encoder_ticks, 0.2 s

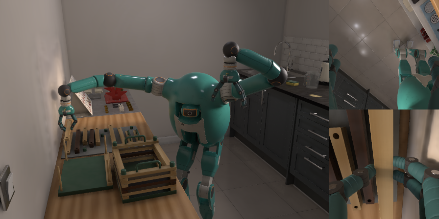R joints 100 89 -88 51 107 -84 31, 515 -632 911, 1 -3 -100, 67 -74 3, 20, tips 0 -19 145, 12 18 146, -12 18 146. L joints 140 92 -77 103 -58 115 -41, 399 313 1168, 0 0 -100, 0 -100 0, 126, tips 0 75 145, 12 -74 147, -12 -74 147. Torso joints 411. Base. Camera 1689 664 1552, -84 -45 -31, -47 88 -2
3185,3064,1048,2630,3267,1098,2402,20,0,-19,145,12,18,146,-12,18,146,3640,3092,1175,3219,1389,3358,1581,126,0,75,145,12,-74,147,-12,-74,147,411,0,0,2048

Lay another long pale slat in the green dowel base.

3220,3136,1064,2755,3248,1063,2467,5,0,10,130,12,-5,136,-12,-5,137,3640,3093,1175,3219,1389,3357,1581,126,0,75,145,12,-74,147,-12,-74,147,411,0,0,2048
